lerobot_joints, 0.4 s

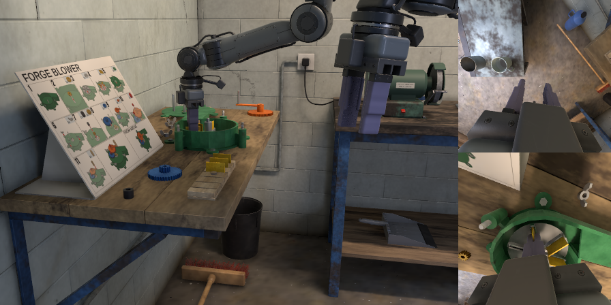R joints 0 4 40 76 -14 -78 -27, 336 -505 898, 0 0 -100, 1 -100 0, 2. L joints -34 7 -7 134 11 -93 4, 260 243 1072, 12 1 -99, 9 -100 0, 39. Torso joints 702. Base. Camera 631 791 1217, -29 -91 -29, -95 30 0
{"right_j1.pos": 0.0, "right_j2.pos": 4.0, "right_j3.pos": 40.4, "right_j4.pos": 76.1, "right_j5.pos": -14.2, "right_j6.pos": -78.2, "right_j7.pos": -27.3, "right_grip.pos": 2, "left_j1.pos": -33.9, "left_j2.pos": 7.4, "left_j3.pos": -6.6, "left_j4.pos": 134.3, "left_j5.pos": 11.1, "left_j6.pos": -93.1, "left_j7.pos": 3.6, "left_grip.pos": 42, "t1.pos": 701.9, "forward.pos": 0.0, "left.pos": 0.0, "turn_left.pos": 0.0}

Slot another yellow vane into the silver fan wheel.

{"right_j1.pos": 0.0, "right_j2.pos": 4.0, "right_j3.pos": 40.4, "right_j4.pos": 76.1, "right_j5.pos": -14.2, "right_j6.pos": -78.2, "right_j7.pos": -27.3, "right_grip.pos": 18, "left_j1.pos": -33.9, "left_j2.pos": 7.4, "left_j3.pos": -6.5, "left_j4.pos": 134.3, "left_j5.pos": 11.1, "left_j6.pos": -93.1, "left_j7.pos": 3.6, "left_grip.pos": 42, "t1.pos": 701.9, "forward.pos": -0.1, "left.pos": -0.1, "turn_left.pos": 0.0}
